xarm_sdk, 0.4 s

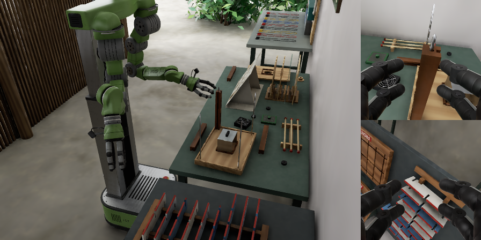R 327 -666 351, 27 -50 -82, -38 73 -57, 46, tips 18 -31 146, 18 31 147, -18 31 147, -18 -31 147. L 465 141 263, 94 -1 -33, 2 -99 10, 44, tips 19 31 146, 18 -29 146, -18 -29 146, -18 30 146. Base. Camera 851 -1400 1085, -30 79 -54, 94 33 -4
right.set_servo_cartesian([327.3, -666.2, 351.2, -145.2, 0.1, -152.1])
right.set_gripper_position(310)
right.move_thumb(18.4, -31.2, 146.5)
right.move_index(18.4, 30.8, 146.6)
right.move_middle(-18.4, 30.8, 146.6)
right.move_ring(-18.4, -30.7, 146.8)
left.set_servo_cartesian([465.3, 141.2, 262.6, 162.8, -69.9, 17.4])
left.set_gripper_position(295)
left.move_thumb(18.7, 30.5, 146.1)
left.move_index(18.4, -29.2, 146.0)
left.move_middle(-18.4, -28.9, 145.7)
left.move_ring(-18.4, 29.8, 145.8)
base.move(0.0, 0.0, 0.0)

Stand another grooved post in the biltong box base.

right.set_servo_cartesian([327.1, -665.7, 351.6, -145.1, 0.1, -152.1])
right.set_gripper_position(311)
right.move_index(18.4, 30.6, 146.9)
right.move_middle(-18.4, 30.6, 146.9)
right.move_ring(-18.4, -31.0, 146.9)
left.set_servo_cartesian([439.8, 189.1, 291.3, 127.8, -46.5, 77.8])
left.set_gripper_position(312)
left.move_thumb(18.8, 31.0, 147.0)
left.move_index(18.4, -31.3, 146.9)
left.move_middle(-18.4, -31.1, 146.7)
left.move_ring(-18.4, 31.2, 146.8)
base.move(0.0, 0.1, 0.0)
